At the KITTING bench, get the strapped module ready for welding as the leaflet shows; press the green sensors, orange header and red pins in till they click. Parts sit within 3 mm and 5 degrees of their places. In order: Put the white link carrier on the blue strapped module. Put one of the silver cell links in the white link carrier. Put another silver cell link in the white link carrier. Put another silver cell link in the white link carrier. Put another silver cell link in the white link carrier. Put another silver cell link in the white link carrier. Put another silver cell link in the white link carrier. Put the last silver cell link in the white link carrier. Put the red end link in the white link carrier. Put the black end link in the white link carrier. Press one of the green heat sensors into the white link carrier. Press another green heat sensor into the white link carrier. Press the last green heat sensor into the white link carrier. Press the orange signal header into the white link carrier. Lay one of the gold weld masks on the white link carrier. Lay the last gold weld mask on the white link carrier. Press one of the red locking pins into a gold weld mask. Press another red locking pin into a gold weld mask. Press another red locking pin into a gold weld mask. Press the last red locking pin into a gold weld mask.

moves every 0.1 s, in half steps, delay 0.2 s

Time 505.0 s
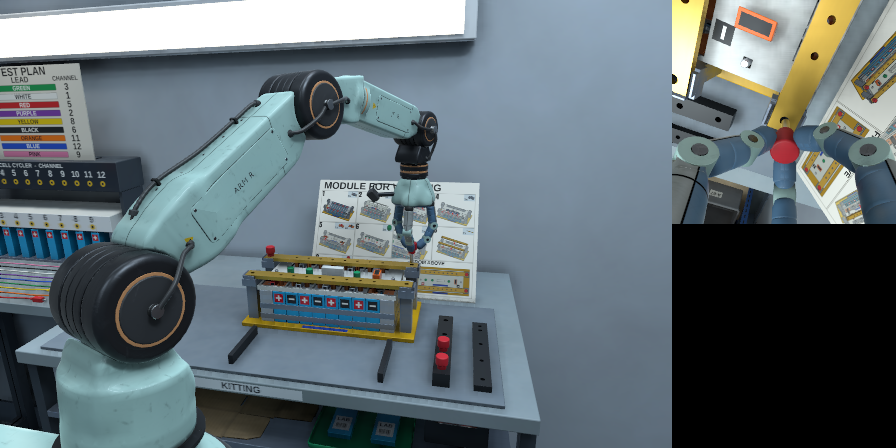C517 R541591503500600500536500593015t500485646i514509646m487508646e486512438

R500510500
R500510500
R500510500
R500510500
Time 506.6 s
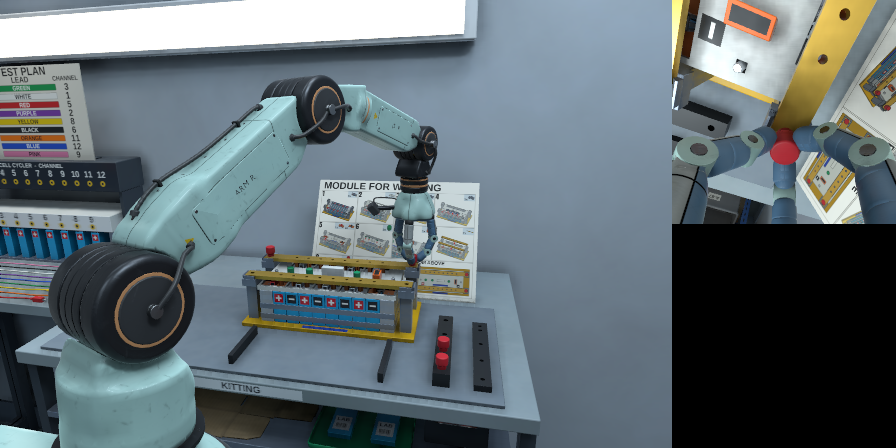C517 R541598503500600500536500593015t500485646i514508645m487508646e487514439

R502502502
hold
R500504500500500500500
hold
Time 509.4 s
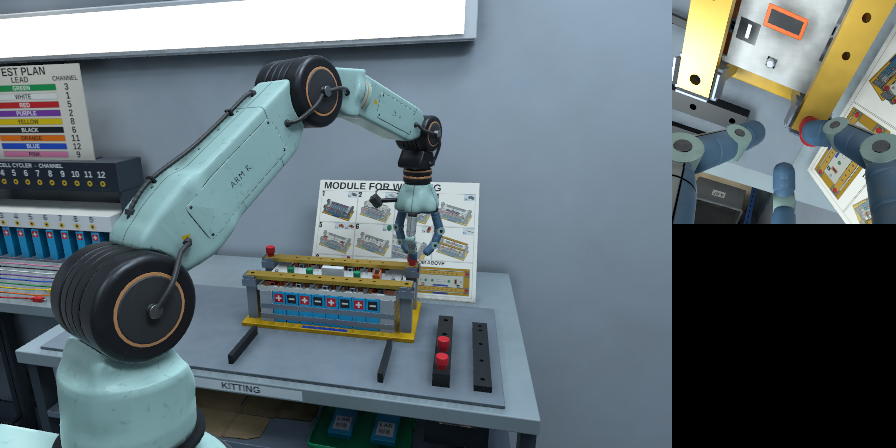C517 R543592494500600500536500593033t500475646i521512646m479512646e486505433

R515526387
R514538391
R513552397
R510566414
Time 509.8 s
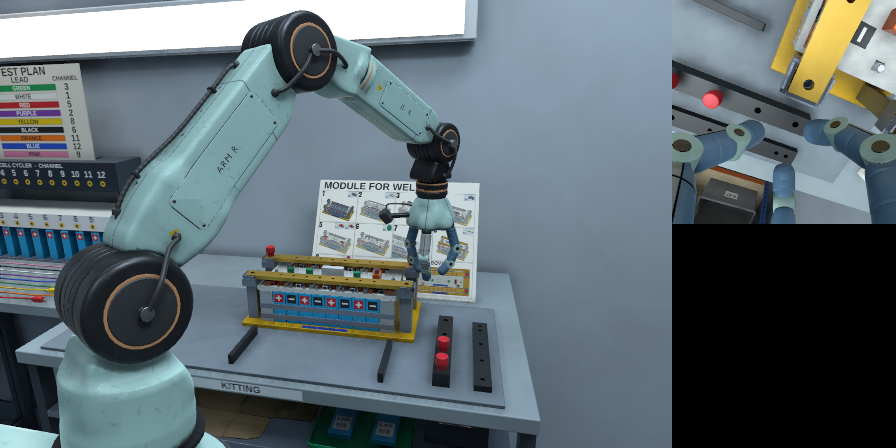C517 R545595470500600500536500593034t500475646i522513647m478513647e484493421

R508570440
R505558466
R501540486500502500500
R501520496500502500500
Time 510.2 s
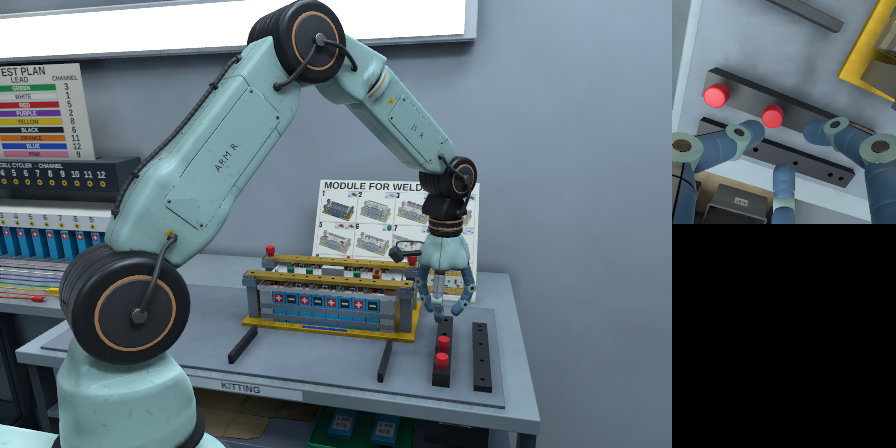C517 R548608451500600500537500593034t500475646i522513647m478513647e488493416

R500506500
hold
hold
R500512500
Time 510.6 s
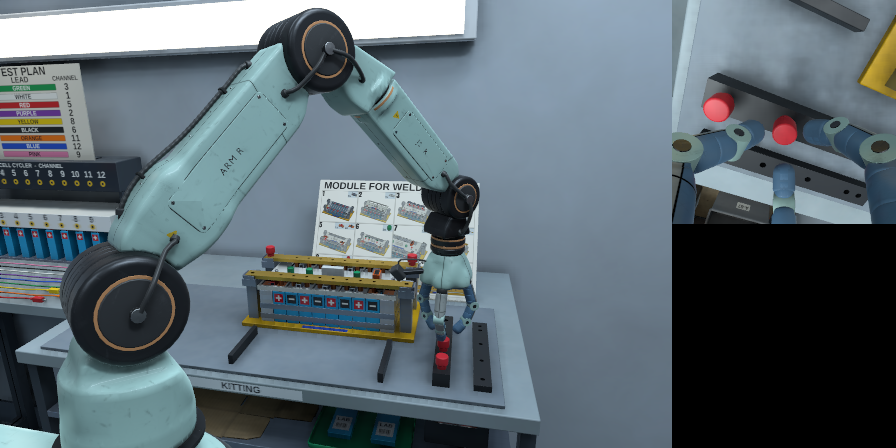C517 R548614449500600500537500593034t500475646i522513647m478513647e490495416

R500524500
R502528500500498500500
R500526500
R500516500
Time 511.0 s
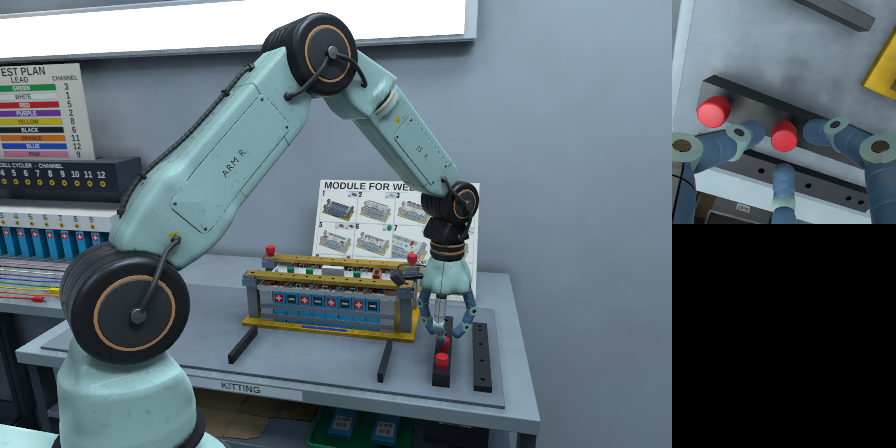C517 R548617449500600500537500593034t500475646i522513647m478513647e491496417

hold
R500500500
Rt500505500i495497500m504498500
hold
Rt500505500i495497500m504498500
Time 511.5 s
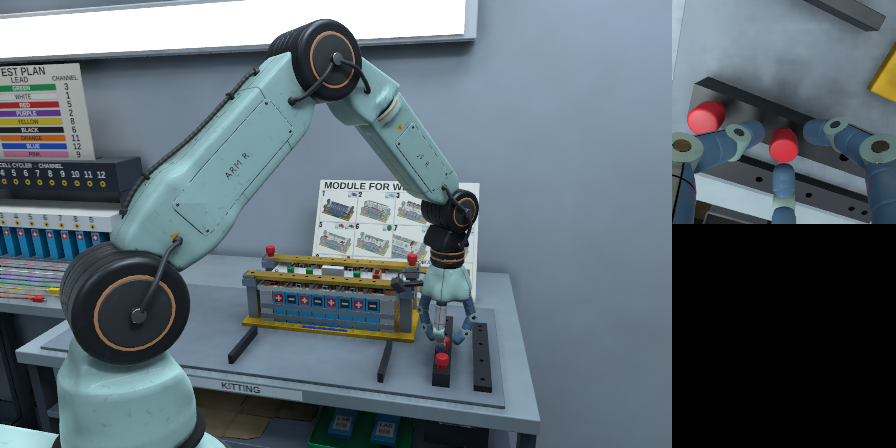C517 R548620449500600500536500593034t500475646i522513647m478513647e492498418

Rt500505500i495497499m504497500
Rt500505500i495497500m504497500
Rt500505500i495497500m504497500
Rt500499500i499500500m505498500
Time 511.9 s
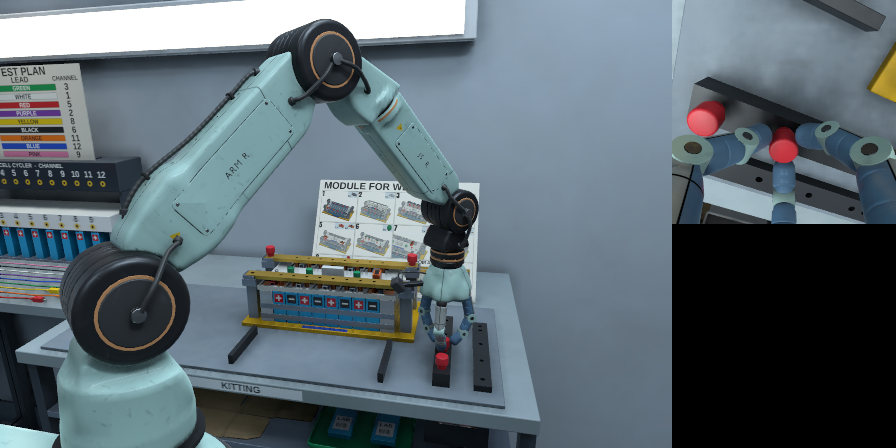C517 R548620449500600500536500593021t500482647i515509647m483510647e492498418

Rt500509496i488493493m511494494
Rt500518490i477487484m522487485
Rt500520489i476486483m523487484
Rt500518490i478488485m521488486
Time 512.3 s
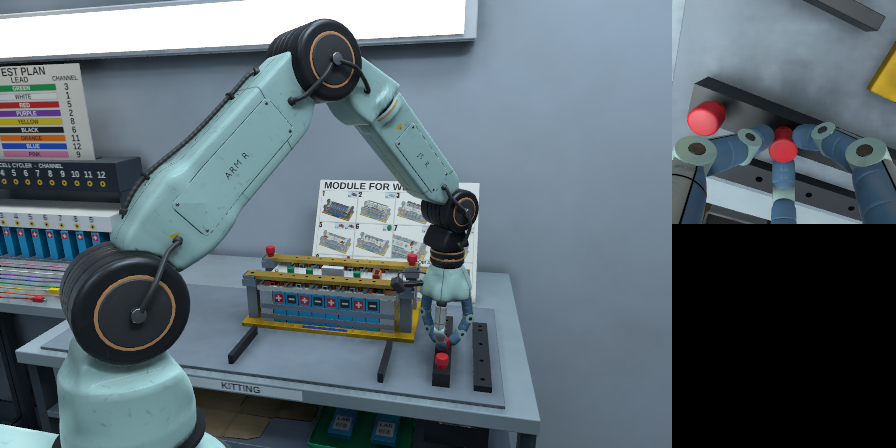C517 R548620449500600500536500593017t500483646i514508647m486508647e492497418

Rt500517491i479488486m520488487
hold
hold
R500486500
R498468502
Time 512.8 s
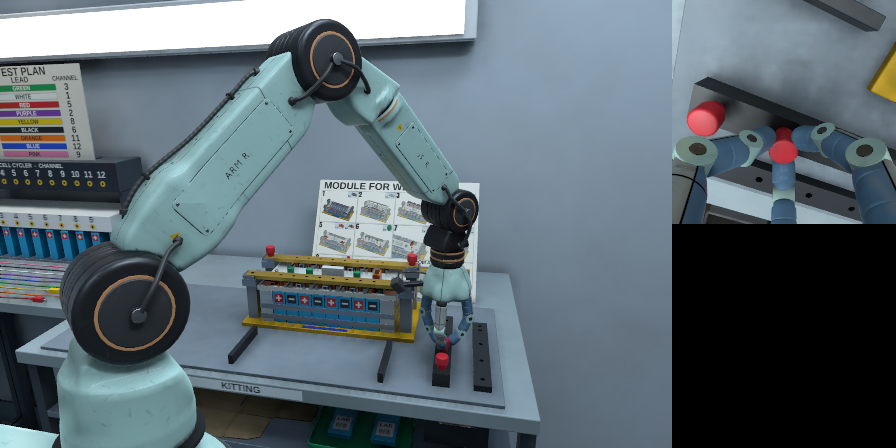C517 R548620449500600500536500593015t500484646i513508646m486508646e492498418

R477448512
R452436523
R427440536t500518490i478486484m522487485
R409448546t500520489i475485482m524486483
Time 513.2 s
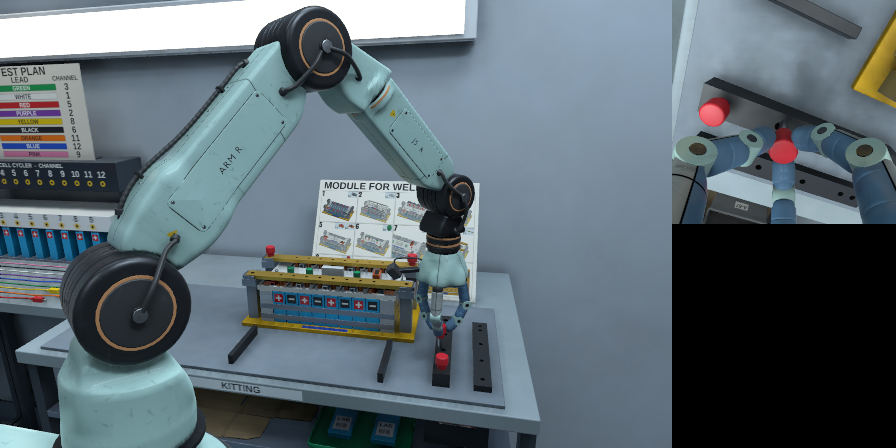C517 R545611451500600500537500593015t500484646i513508646m486508646e489494417

R400456549t500518490i478487484m522487485
R398460550t500520489i475485482m524486483
R397464552t500523487i473484479m527484480
R398468550t500524486i471483478m528484479
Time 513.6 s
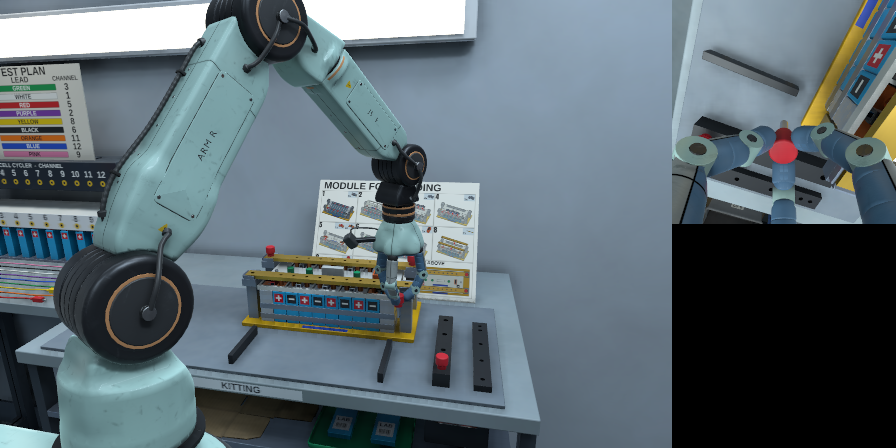C517 R525600461501600500536500593015t500484646i513507646m486508646e475485416

R395468552
R395470552
R395472552500500500500m528483478
R393474553
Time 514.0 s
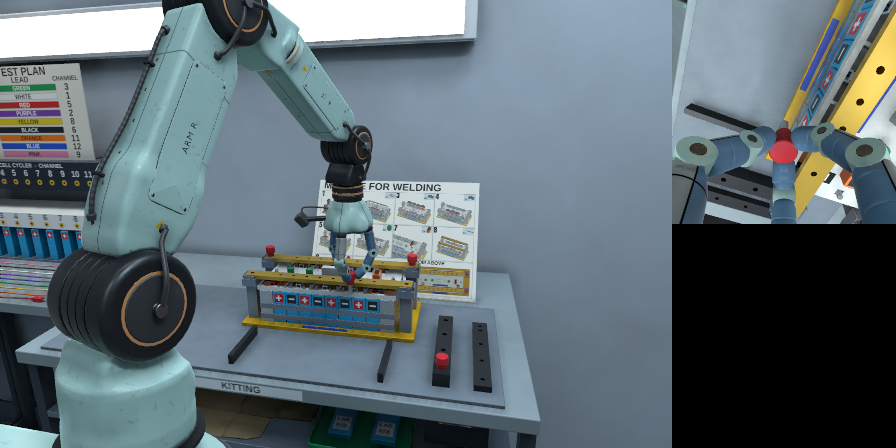C517 R503593473500600500537500593015t500485646i513507646m486508646e463480415

R395476556
R395480554
R393486553
R393490553
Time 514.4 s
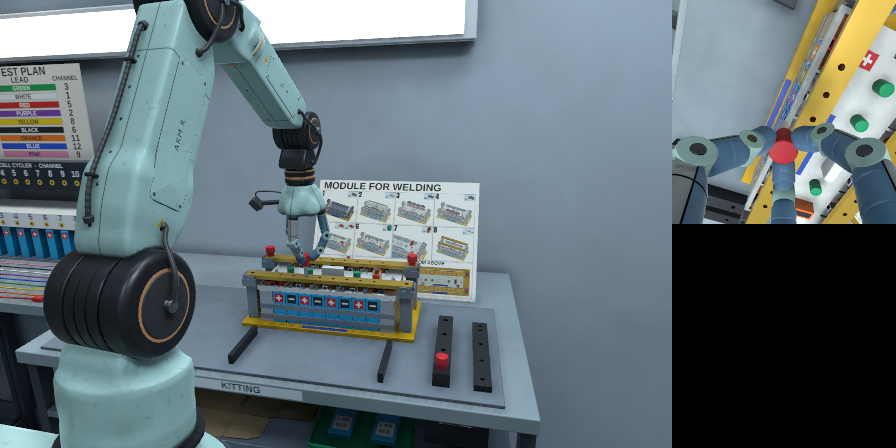C517 R479588484501600500536500593015t500485646i513507646m486508646e454478416

R400500551
R413510545
R445520529
R475526513
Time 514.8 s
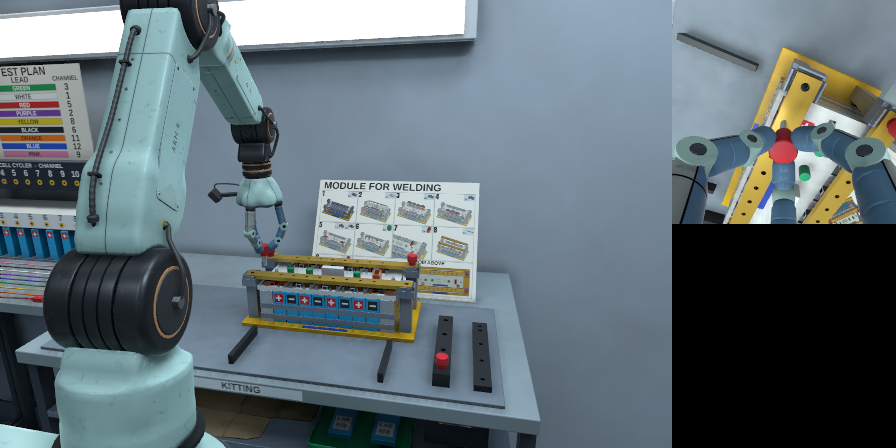C517 R457586496501600500536500593015t500485646i513507646m486508646e447479420

R493518505t500521487i474484481m525485481
Rt500517491i480487487m520488487
hold
hold
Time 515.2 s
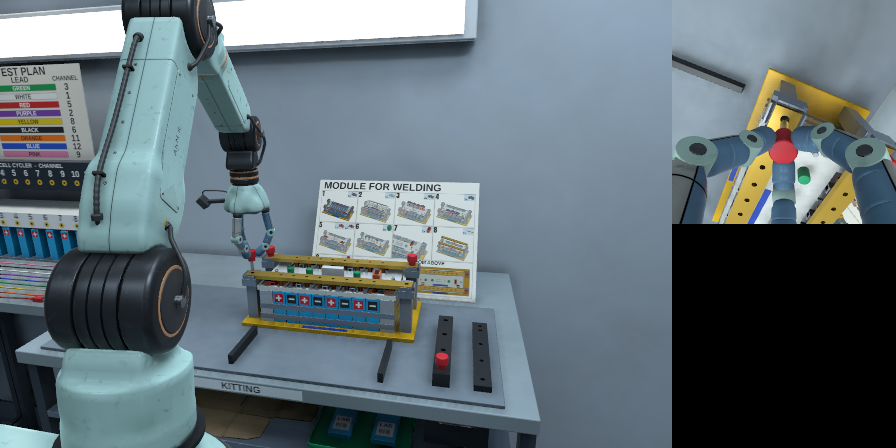C517 R452590499500600500536500593015t500485646i513507646m486508646e445482425

R500502500m520487487
R500506500
R498510500
R498512500
R500512500
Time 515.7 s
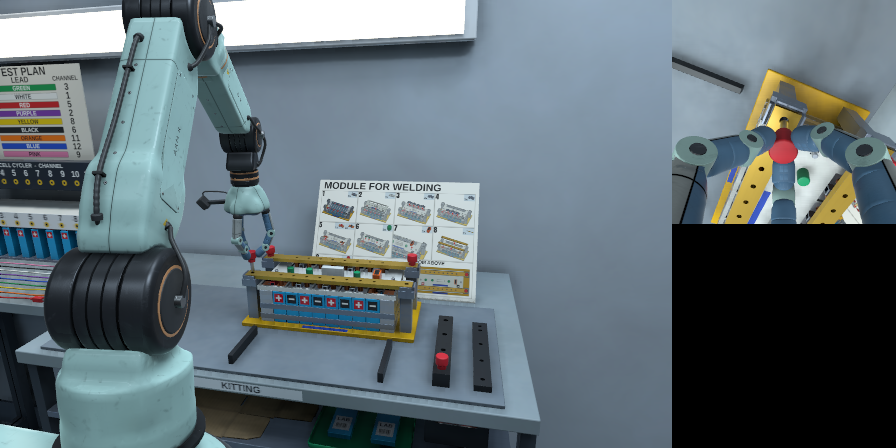C517 R451591499500600500536500593015t500484646i513507646m486508646e445482425

R500512500
R500510500
R500510500
R500514500t500519489i477486483m523486484
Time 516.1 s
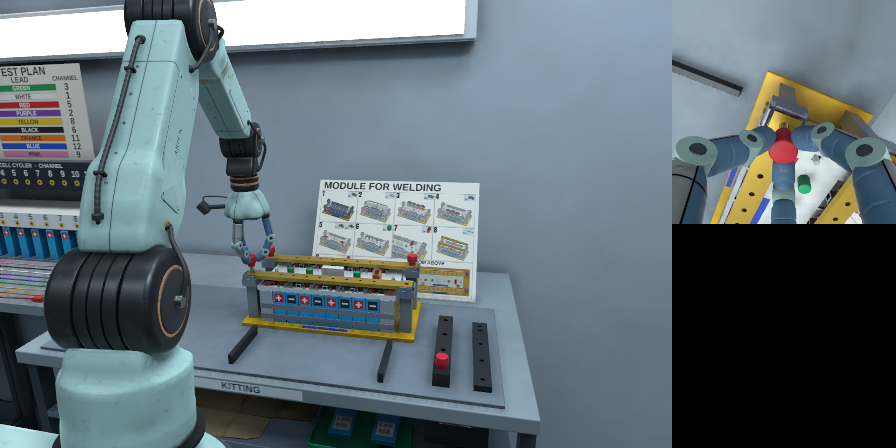C517 R451594499500600500536500593015t500484646i513507646m486508646e445483426

R500516500t500522488i474484481m525484482
R500514500t500524486i472483478m528483479
R500514500
R500518500
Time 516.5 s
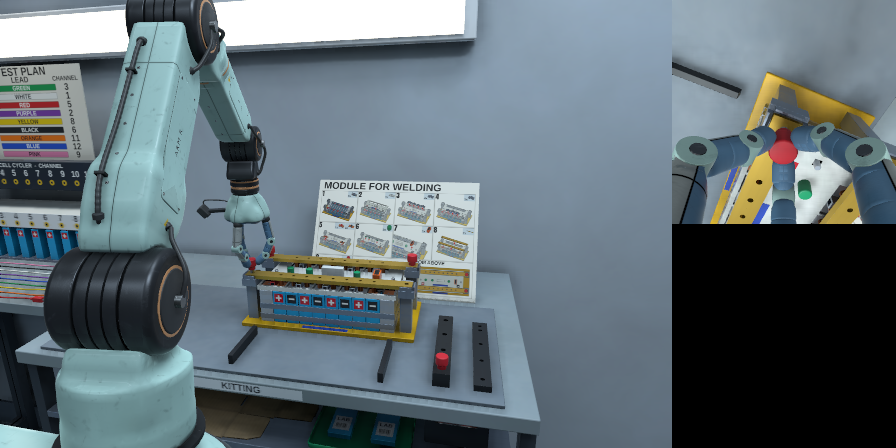C517 R451596499500600500536500593015t500485646i513507646m486508646e445483427

R500520500
R500522500
R500522500
R500522500
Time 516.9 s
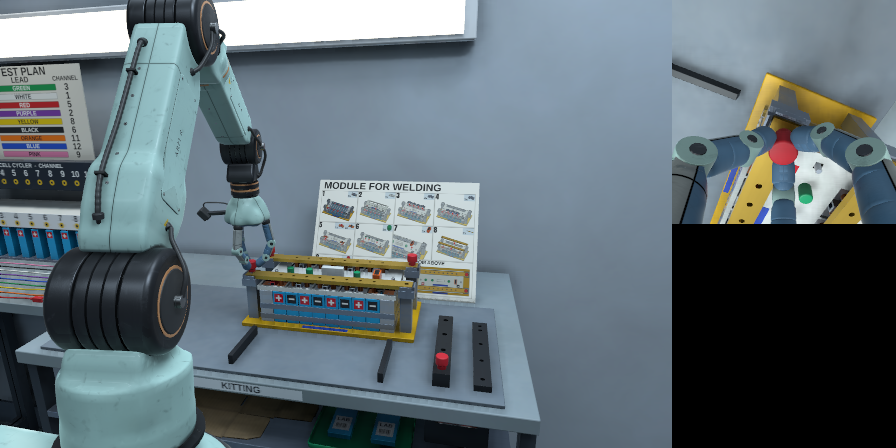C517 R451597499500600500536500593014t500485646i513507645m486508646e445484428

R500522500t500523486i471484478m529484478
R500500502
hold
hold
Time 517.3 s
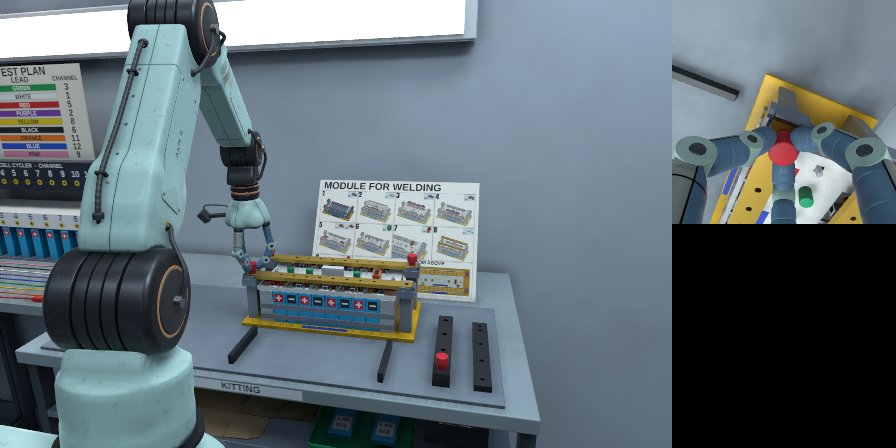C517 R451598498500600500536500593014t500485645i513507645m486508645e445484428

R500502500
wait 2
R500498500
R500496500
Rt500521488i474485481m526485481
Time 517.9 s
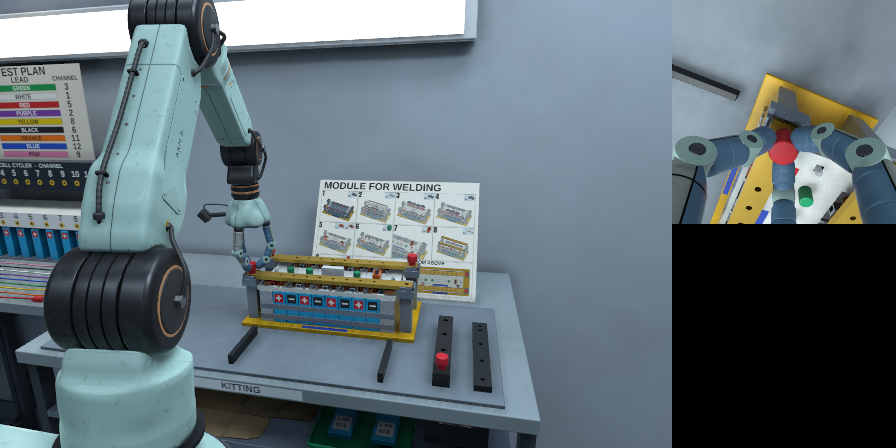C517 R451598499500600500536500593015t500485645i513507645m486508646e445484428

Rt500522487i473484479m527485480
Rt500523487i471483478m529484479
hold
R500500500
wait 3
Rt500520489i475486482m525486483
Rt500509496i489493494m511494494
Rt500499500i501500500m499500500
Rt500497500i502501500m498501500
Rt500497500i503502500m497502500
hold
Rt500499500
